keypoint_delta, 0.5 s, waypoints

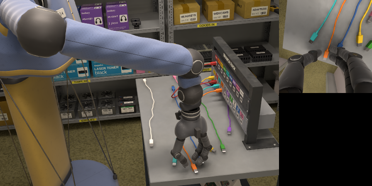R 125 768 877, 1 100 -3, 92 0 38, 22, tips 0 -23 176, 15 22 178, -15 22 178. Base. Camera 802, -3 49 87, 100 7 0

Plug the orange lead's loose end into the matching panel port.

R500512500500500500500500500t500500500i500500500m500500500 B500500500
